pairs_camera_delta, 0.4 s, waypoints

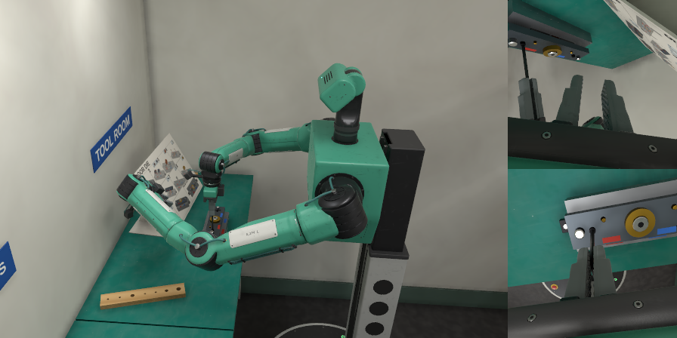R -157 161 1686, -3 89 46, 6 -46 89, 4. L -320 118 1643, 40 27 88, -61 -64 47, 22. Base. Camera 1071, 3 -89 -46

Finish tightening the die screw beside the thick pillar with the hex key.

R: position x=+0 y=+0 z=+2 rotation rx=-0.1 ry=+20.7 rz=+10.5 grip=-4 | L: position x=+0 y=+0 z=+0 | base forward=+0 left=+0 turn_left=+0.0
